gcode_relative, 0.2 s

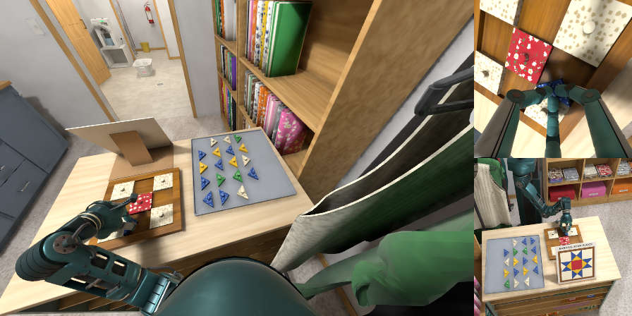R 334 368 884, 32 5 -95, -93 -15 -32, 7, tips 0 -10 151, 11 6 151, -11 6 151. Base. Camera 111 -1 1421, 69 -1 -72, -2 -100 0

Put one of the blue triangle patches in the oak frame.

G91 G1 X0.1 Y0.1 Z-2.9 A0.0 B0.0 C0.0 S0.0
M100 (index) -0.5 0.0 -1.0
M100 (middle) 0.0 0.0 -0.9
